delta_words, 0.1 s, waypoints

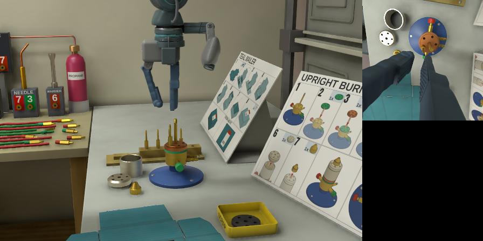R -29 237 1007, 0 100 0, 100 0 1, 16. Base. Camera 427, 0 26 96, 100 1 0

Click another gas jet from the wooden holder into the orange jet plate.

R left 8 up 14 away 19 cw 1 B500500500
